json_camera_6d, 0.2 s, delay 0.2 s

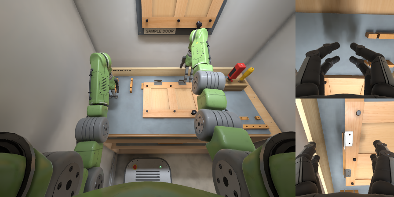R 273 -184 793, 0 56 83, 1 83 -56, 126, tips 19 -73 147, 18 73 147, -18 73 147, -18 -73 147. L -219 -32 722, 0 56 83, 0 -83 56, 22, tips 19 19 146, 18 -19 147, -18 -20 147, -18 20 146. Base. Head 0 56. Camera 684, 0 -56 -83
{"right": {"position": [0.273, -0.184, 0.793], "rotation": [1.000, -0.013, 0.004, 0.013, 0.828, -0.561], "gripper": 0.126, "thumb": [0.019, -0.073, 0.147], "index": [0.018, 0.073, 0.147], "middle": [-0.018, 0.073, 0.147], "ring": [-0.018, -0.073, 0.147]}, "left": {"position": [-0.219, -0.032, 0.722], "rotation": [-1.000, -0.001, 0.002, 0.002, -0.831, 0.556], "gripper": 0.022, "thumb": [0.019, 0.019, 0.146], "index": [0.018, -0.019, 0.147], "middle": [-0.018, -0.020, 0.147], "ring": [-0.018, 0.020, 0.146]}, "base": [0.000, 0.000, 0.000], "head": [-0.002, 0.978]}

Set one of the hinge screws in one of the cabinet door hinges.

{"right": {"position": [0.280, -0.174, 0.789], "rotation": [1.000, -0.013, 0.004, 0.013, 0.828, -0.561], "gripper": 0.113, "thumb": [0.019, -0.062, 0.147], "index": [0.018, 0.063, 0.147], "middle": [-0.018, 0.063, 0.147], "ring": [-0.018, -0.063, 0.147]}, "left": {"position": [-0.220, -0.032, 0.722], "rotation": [-1.000, -0.002, 0.002, 0.002, -0.831, 0.556], "gripper": 0.023, "thumb": [0.019, 0.019, 0.147], "index": [0.018, -0.019, 0.147], "middle": [-0.018, -0.020, 0.147], "ring": [-0.018, 0.020, 0.146]}, "base": [0.000, 0.000, 0.000], "head": [-0.002, 0.977]}
